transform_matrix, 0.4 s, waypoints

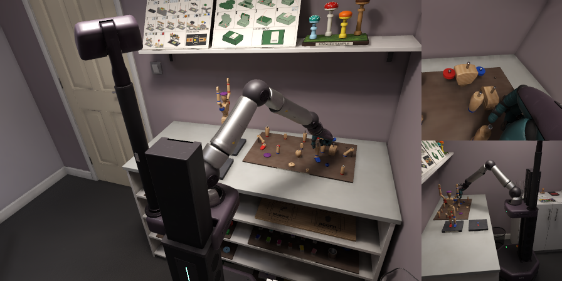R 632 -357 94, 18 16 -97, 66 -75 0, 18, tips 15 24 124, 15 70 125, 6 44 74, -10 40 66, -21 39 59. Base. Camera -644 -399 859, 77 39 -50, 39 -91 -10
matrix: 0.726 0.664 0.178 0.632 0.645 -0.748 0.159 -0.357 0.239 -0.001 -0.971 0.094; gripper: 0.018; thumb: 0.015 0.024 0.124; index: 0.015 0.070 0.125; middle: 0.006 0.044 0.074; ring: -0.010 0.040 0.066; little: -0.021 0.039 0.059
base: 0.000 0.000 0.000

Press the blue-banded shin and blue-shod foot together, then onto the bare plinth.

matrix: 0.726 0.663 -0.185 0.635 0.644 -0.749 -0.156 -0.355 -0.242 -0.006 -0.970 0.100; thumb: 0.016 0.024 0.124; middle: 0.006 0.043 0.074
